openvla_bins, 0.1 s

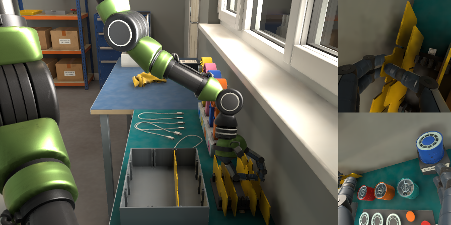R 125 259 393, 76 38 52, 8 75 -66, 126, tips 0 -75 146, 12 74 147, -12 74 147. L 239 191 861, 59 81 8, -81 59 3, 0, tips 0 -7 136, 12 -20 145, -12 -20 145. Base. Camera 592, 1 -92 -40

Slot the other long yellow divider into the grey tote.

128 128 128 128 128 128 255 128 128 128 128 128 128 128 128 128 128 128 128 128 128 128 0 128 128 128 128 128 128 128 128 128 128 128 128
